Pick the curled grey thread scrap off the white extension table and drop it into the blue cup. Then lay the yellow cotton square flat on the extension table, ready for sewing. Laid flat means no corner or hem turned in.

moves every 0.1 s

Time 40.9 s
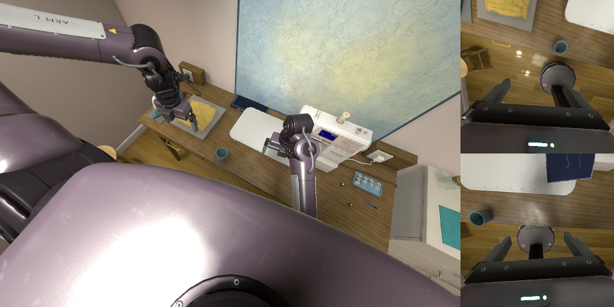C563 R553650319500600500593500463110e554622233 L455627341500600500593500463110e400523305

R501499499 L500499498
L501499499
R500500498 L501499501501500499500
L501499504503501498500
L502499508505501496500
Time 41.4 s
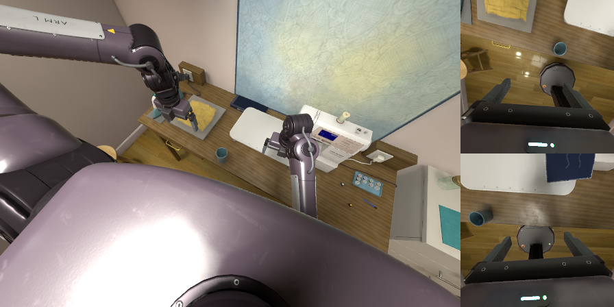C563 R552650319500600500593500463110e554622232 L455627342501600501593499463110e399524304

L502500512506501495500
L502500517508501494500
R501499499 L503499521510501493500
L503499523511501493500
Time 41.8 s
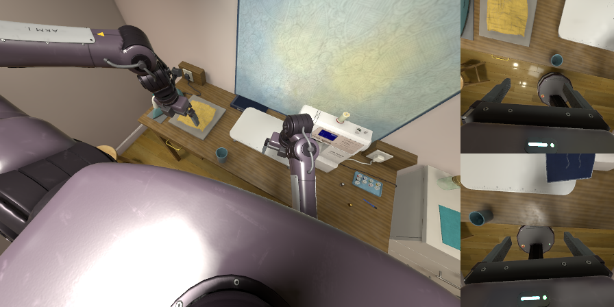C563 R553650319500600500593500463110e554622233 L456627350511599513592495461110e393530300

L503498526513501493500
L503498528515500492500
L503498529516499492500
L502497530516499493500
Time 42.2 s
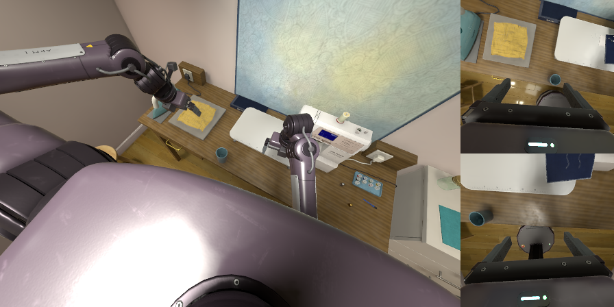C563 R553649319500600500593500463110e554622233 L457627363522592534591493459110e387542294

L502497530517498494500
L504497530517497495500e494538487
L505498529516496495500e500542489
L508498527515495496500e504547490
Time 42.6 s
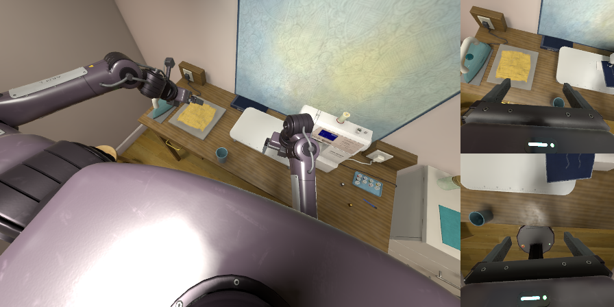C563 R553649319500600500593500463110e554622233 L459626378527578556592495462110e385560288

L509500523514494498500e510550492
L513501521513493499500e515551494
L517503518510493500500e521551497
L521503514508494501500e527549500
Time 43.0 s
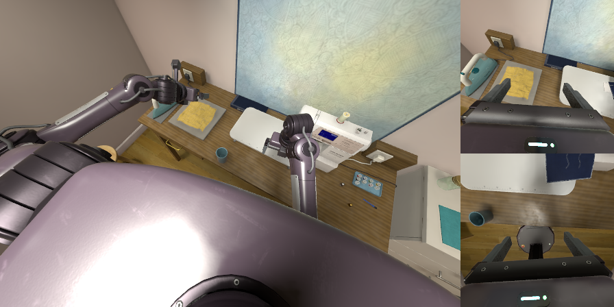C563 R553649319500600500593500463110e554622233 L464627388522566572596500471110e391582285

L526503511506495501500e531545502
L531504507503495502500e536542505
L537503503501496503500e540537507
L541501499499498503500e542532509
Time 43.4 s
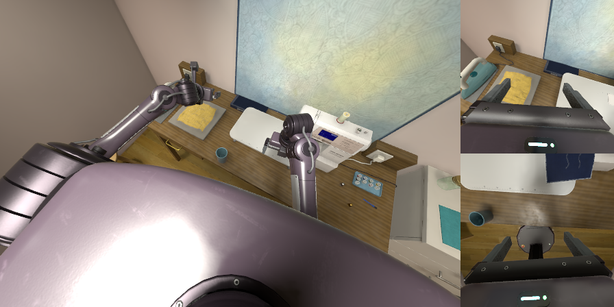C563 R553649319500600500593500463110e554622233 L477629392515563576597505478110e406600287

L545499495498500503500e543527510
L547497492497502504500e544523510
L548494489496503504500e544518510
L548491486496504503500e543513510
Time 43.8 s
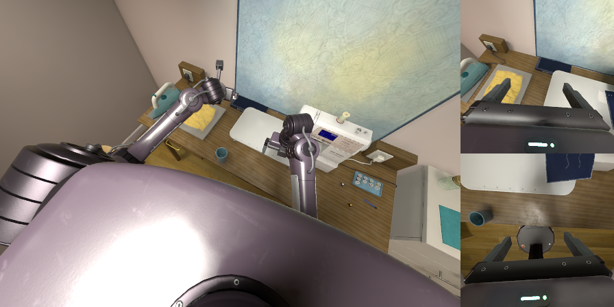C563 R552649319500600500593500463110e554622233 L498628390512568573597509475110e425611291

L546490484496504503500e540509509
L543488484496505503500e538506509
L539487483496506503500e535503508
L535488484496506503500e531502506
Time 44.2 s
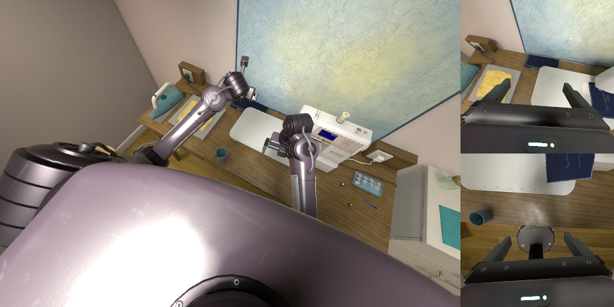C563 R552649319500600500593500463110e554622233 L517623383514573567594511467110e441614295

L529489485497505502500e526500505
L524490487498504501500e521500504
L517492490498503501500
L511494492499502501500
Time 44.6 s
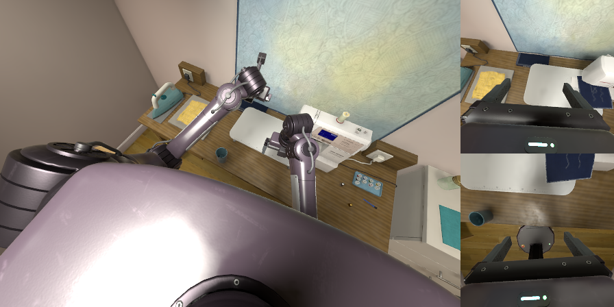C563 R552649319500600500593500463110e553622233 L527619378517576563591512461110e450614296

L506496495
L501498498500501500500
hold
hold
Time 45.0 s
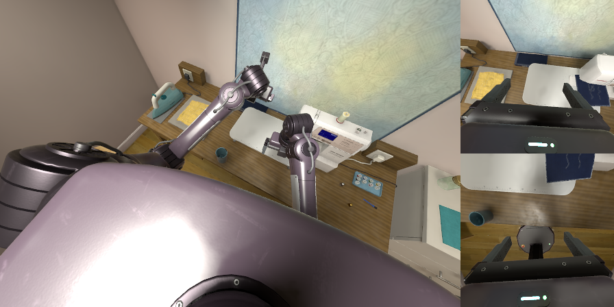C563 R552649319500600500593500463110e554622233 L529619377517576562591513459110e451614296

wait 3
L500499498
hold
L500499498
hold
hold
R506497497502500499500 L505499500499500500460
R513494495504500499500 L511499503498500500460
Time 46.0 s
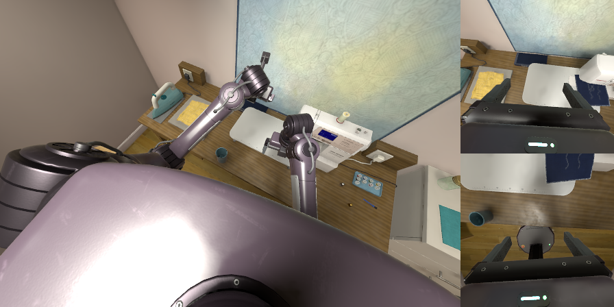C563 R553649319501600501593500463110e554623232 L530619377517577562591512459110e453614297

R522490492506500498500 L521498506496501500460
R530487489509500497500e501502484 L530498508494502500500
R536484487511499496500e494502481 L539497512493502500460
R538483486511499496500e488501483 L544497514492502500461
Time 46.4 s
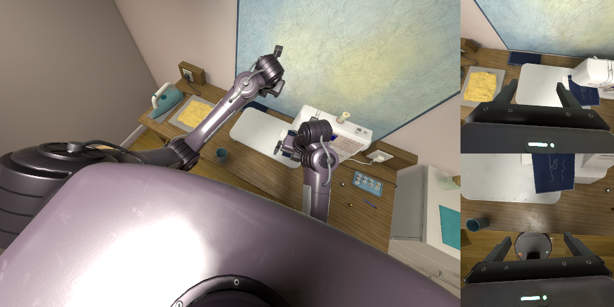C563 R565644315506599513593499463110e555624224 L542618382519582554590509457075e467610301

R535484487510500497500e487500487 L546497515491503500500
R531485489509500497500e487499491 L545497515491503500500
R523488492508499497500e489499495 L539497513492502500500
R514492494505499498500 L531497510494502500500
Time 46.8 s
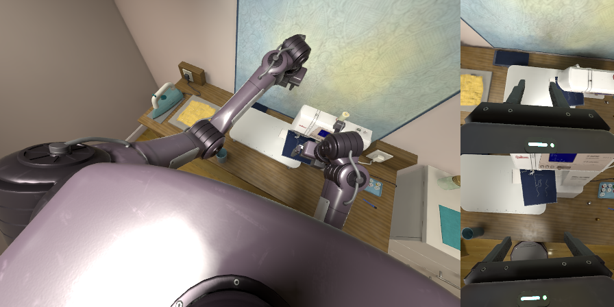C563 R579638311511596527593499463110e549624219 L561618389520589542588503452050e486595308

R506496496 L521498507496501499500
R501498498501499500500 L512498504498501499500
L504499501
L500498500500500500500
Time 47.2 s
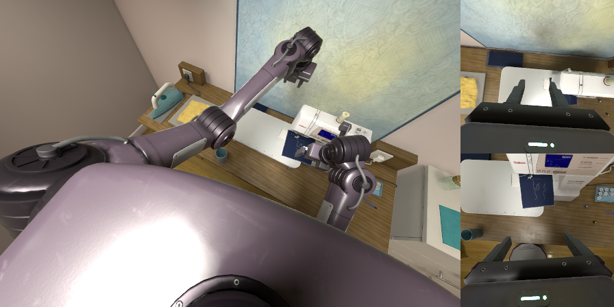C563 R581637310512595529593500463110e548624218 L568617392521590538587501451050e492587310

hold
L498499499
hold
hold
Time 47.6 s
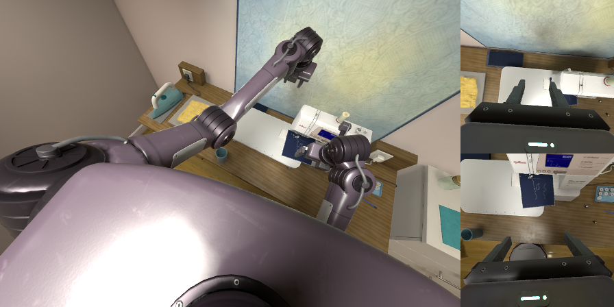C563 R581637310512595529593500463110e549624218 L568617392520590538587501451050e492587310

R498501499 L498501499
R498505499e500506503 L498505499e502503500
R499510499e499512504 L499509499e502508501
R499513499e500516504 L499513499e502512501
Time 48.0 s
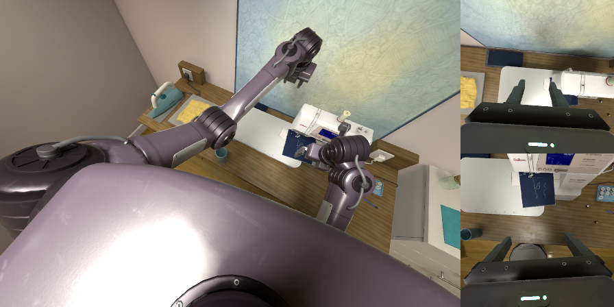C563 R581637310512595529593500463110e548624218 L568618392521590538587501451050e492588310

R499516500e500518504 L498516499e501515501
R499521499e501520502 L499521498e501517501
R499524499e501521501 L499524499e501518501
R499524499e502521501 L498524499e501519501
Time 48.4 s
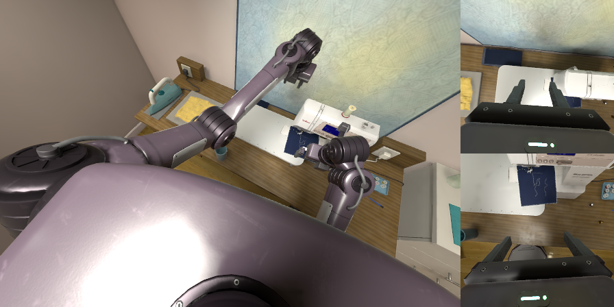C563 R581638310512595529593500464110e549625218 L569618392521590538587501451050e492588310

R499521499e501521502 L498521499e501518501
R499520499e501521502 L498520499e501518501
R499520499e501521503 L499520499e501518501
R499520499e501521503 L499520499e501518501
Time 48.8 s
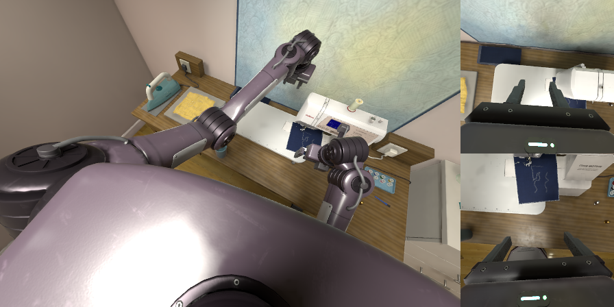C563 R581638310511595529593500464110e549625217 L568619392521590538587501451050e492588310

R499520500e501521503 L499520498e501518501
R499519500e501520503 L498518498e501517501
R499517499e501520503 L498517499e501516502
R499519499e501520503 L498519499e501517502
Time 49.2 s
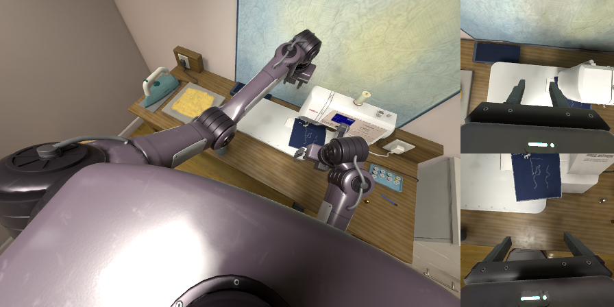C563 R581638310511595529593500464110e549624218 L568619392520590538587501451050e492587310

R499519499e501520503 L499519499e501517501
R499520499e502520502 L499520499e502517501
R499519499e501520502 L499519499e502517501
R499518499e501520503 L499518499e501517501
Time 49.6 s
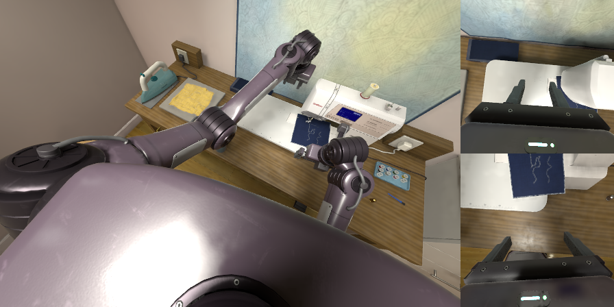C563 R581639310511595529593500464110e549624217 L568619392520590538587501451050e492587310

R499519500e501520503 L499518499e501517501
R499519500e501520503 L498518499e501517501
R499519499e501520502 L498519499e501518501
R499519499e501520502 L499520499e501518501
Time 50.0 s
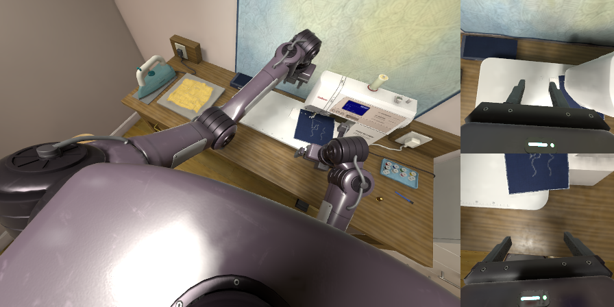C563 R581638310511595529593500464110e549625218 L568619392521590538587501451050e492588310

R499519499e501520502 L499520499e501517501
R499518499e501520503 L499518499e501517501
R499519499e501520503 L499518499e501517501
R499519500e501520503 L499518499e501517501
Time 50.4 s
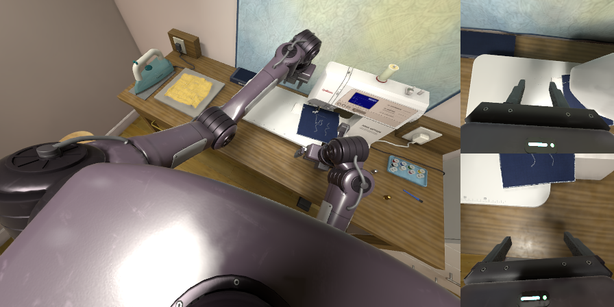C563 R581638310511595529593500464110e549624218 L569619392521590538587501451050e492587310

R499519500e501520502 L499519499e501517501
R499520499e501520502 L498519499e501518501
R499520499e501520502 L498519499e501518501
R499517499e501520504 L499517499e501517502
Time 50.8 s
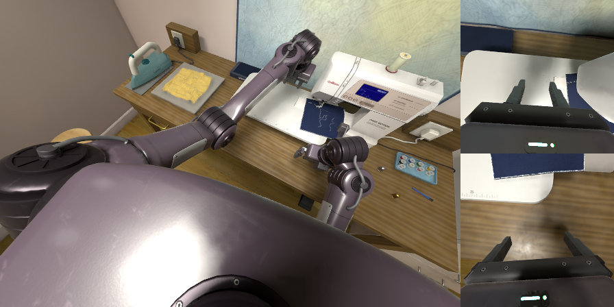C563 R581638310511595529593500464110e549624218 L568619392521590538587501451050e492587310

R499513499e499520506 L499513499e501516502
R500508500e500514506 L498508499e501511502
R500504499e501506503 L499504499e501504501
R499501498
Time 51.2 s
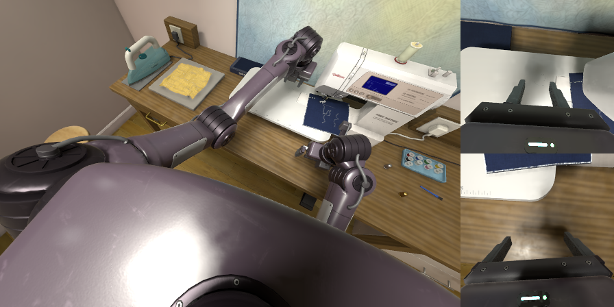C563 R581636310512595529593500463110e549624218 L568617392521590538587501451050e492586310

hold
hold
hold
L501503501
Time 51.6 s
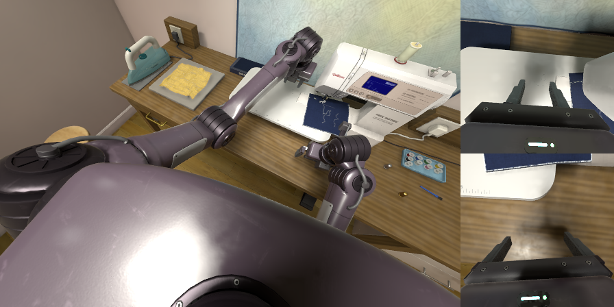C563 R581637310512595529593500463110e549624218 L569618392521590538587501451050e493586310

L504506503500500499500
L509511505
L511515506500500499500
L510512505
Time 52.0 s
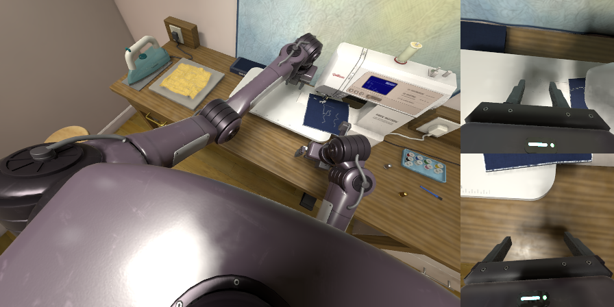C563 R581637310512595529593500463110e549624219 L572622395521590538587500451050e495582311

L506508503
L501503501
L499500499
hold
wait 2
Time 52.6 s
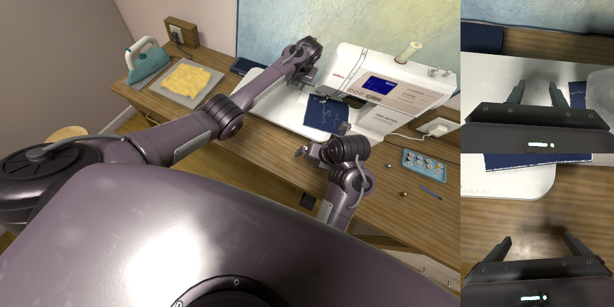C563 R581637310512595529593500463110e549624219 L574625396522590538587500451050e497578312

hold
L497499499
hold
L497499498
